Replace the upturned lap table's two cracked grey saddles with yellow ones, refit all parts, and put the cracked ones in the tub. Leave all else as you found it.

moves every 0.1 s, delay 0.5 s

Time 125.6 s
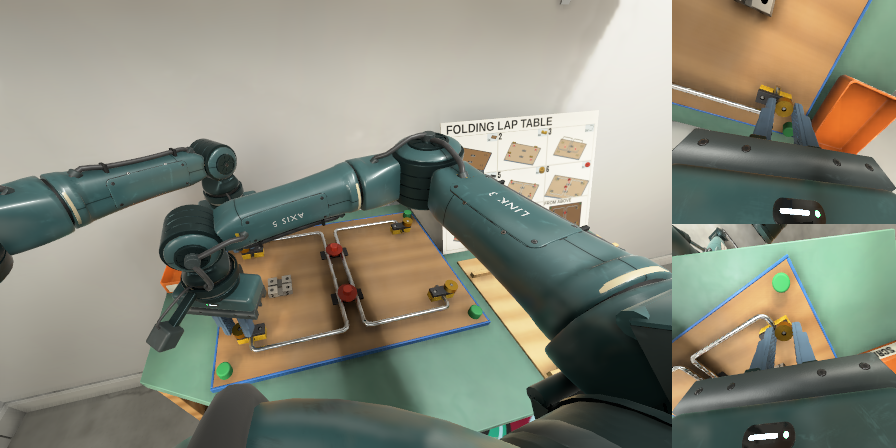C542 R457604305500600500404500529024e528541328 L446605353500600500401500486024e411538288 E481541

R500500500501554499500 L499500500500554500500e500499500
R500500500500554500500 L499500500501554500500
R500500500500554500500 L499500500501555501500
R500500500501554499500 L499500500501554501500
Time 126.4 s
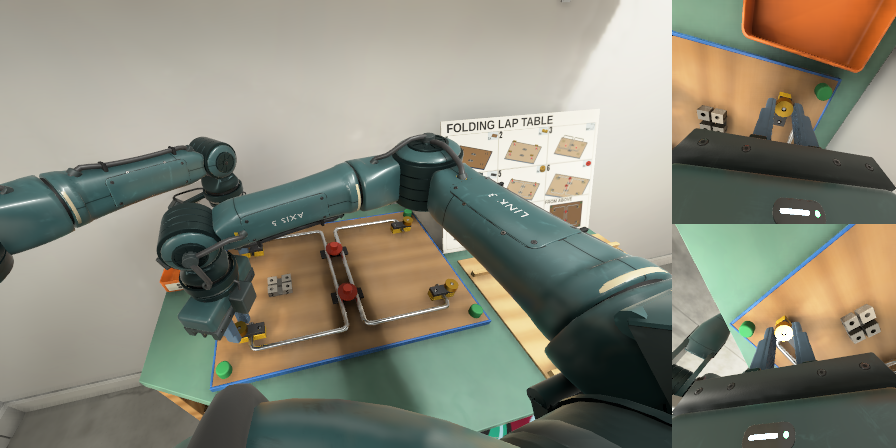C542 R457604305500600500537500593024e529542328 L447604353501600500495500600024e411538287 E481541

R500500500500554499500 L499500501501554500500
R500500500501549499500 L499500501501549500500
R500500500501542499500 L499500501501542500500
R500500500500525500500 L499500501501525500500
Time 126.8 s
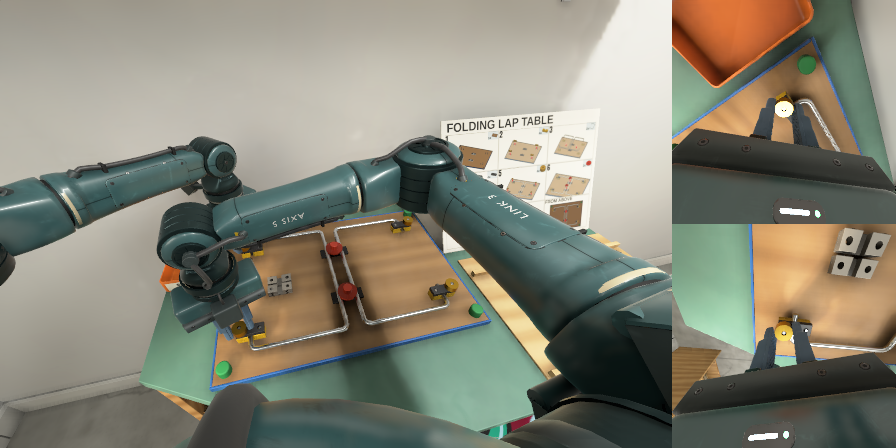C542 R457603305500600500594500535024e529543328 L447604353500600500570500571024e411539288 E481541

hold
R500500500500501500500
hold
R500500500500499500515 L499500501501499500515
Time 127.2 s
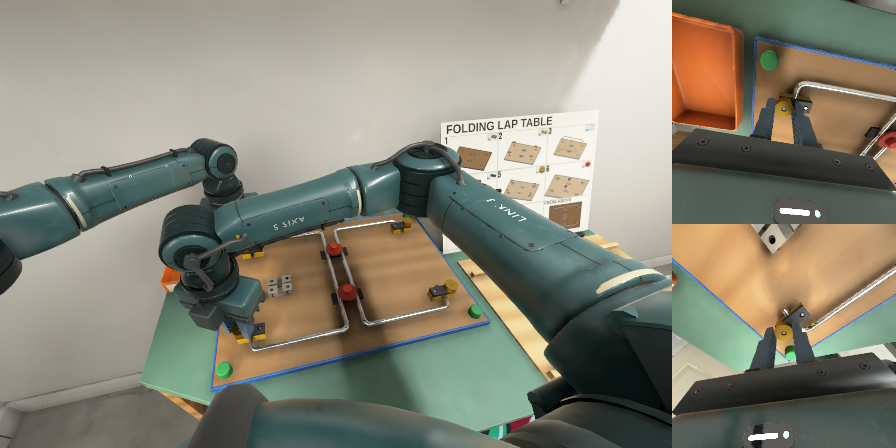C542 R457604305500600500591500460024e529545328 L447605353500600499600500501024e411541288 E481541

R500500500500495500510 L499500501500494500510e500497500
R500500500500487500500e499497500 L500500500500486500500
R500500500499470500500 L501500500500470500500
R500500500499454500500 L501499500500454500500
